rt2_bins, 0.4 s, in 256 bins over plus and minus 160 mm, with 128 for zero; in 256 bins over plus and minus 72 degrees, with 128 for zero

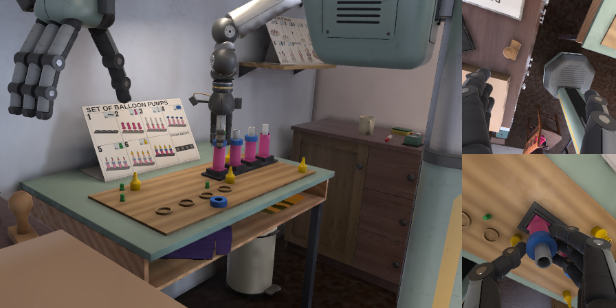R 497 -309 115, 1 -1 -100, 47 -88 1, 37, tips 0 -25 144, 23 23 145, 0 30 147, -23 23 146. L 333 353 323, 0 0 -100, 0 -100 0, 126, tips 0 76 145, 23 -74 147, 0 -74 147, -23 -74 147. Base. Camera -74 724 398, 44 -86 -26, -88 -47 5

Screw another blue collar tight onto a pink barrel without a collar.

0 128 129 127 129 127 98 211 128 121 131 128 129 129 128 130 129 128 130 129 128 128 128 128 128 128 0 128 128 128 128 128 128 128 128 128 128 128 128 128 128 128
